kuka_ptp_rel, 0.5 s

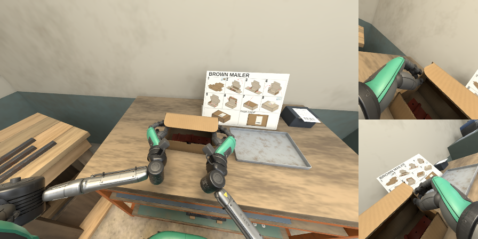R joints 5 16 -40 117 -69 -65 142, 515 -96 128, 93 28 -25, 34 -91 24, 2, tips 15 39 124, 25 59 127, 6 53 126, -10 43 55, -22 42 51. L joints 40 46 -74 120 136 84 -15, 525 128 127, 90 -36 -24, -42 -88 -24, 1, tips 16 -40 125, 25 -59 128, 6 -54 124, -10 -43 56, -22 -42 51. Torso joints 233. Base. Head 7 34. Camera 146 12 511, 74 11 -67, 13 -99 -2

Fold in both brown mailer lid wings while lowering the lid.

R: PTP_REL {A1 -0.81, A2 0.48, A3 -0.18, A4 0.64, A5 -0.45, A6 0.00, A7 0.39}
R: GRIP(0.0)
R: SET_thumb({thumb_x 0.4, thumb_y -6.0, thumb_z 2.0})
R: SET_index({index_x 1.7, index_y 7.6, index_z 2.8})
R: SET_middle({middle_x 0.4, middle_y 3.9, middle_z 2.0})
L: PTP_REL {A1 0.75, A2 0.20, A3 -1.04, A4 0.10, A5 0.14, A6 0.53, A7 0.49}
L: GRIP(0.0)
L: SET_thumb({thumb_x -0.3, thumb_y 1.2, thumb_z 0.9})
L: SET_index({index_x -0.2, index_y 1.2, index_z -0.3})
